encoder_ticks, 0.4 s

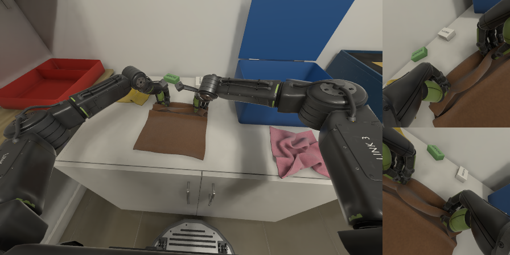R joints 92 14 -105 76 61 -56 78, 614 7 26, 0 15 -99, 100 0 0, 2, tips 18 41 122, 23 58 125, 4 58 126, -13 53 121, -27 55 109. L joints 75 35 -75 73 71 -56 23, 638 154 27, -5 -13 -99, -95 31 1, 0, tips 15 -51 119, 19 -56 125, 4 -54 125, -12 -50 122, -27 -52 110. Torso joints 298. Base. Head 3 49. Camera 101 5 484, 66 3 -75, 5 -100 0
3097,2209,857,2914,2741,1416,2940,2,18,41,122,23,58,125,4,58,126,-13,53,121,-27,55,109,2902,2443,1198,2881,2851,1414,2309,0,15,-51,119,19,-56,125,4,-54,125,-12,-50,122,-27,-52,110,298,0,0,2048,2080,2602

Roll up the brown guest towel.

3100,2205,862,2897,2755,1416,2920,0,19,69,107,20,39,117,4,48,121,-13,52,121,-27,54,109,2911,2440,1201,2876,2855,1404,2306,0,16,-43,122,20,-53,124,4,-55,125,-12,-57,122,-27,-57,110,298,0,0,2048,2079,2602
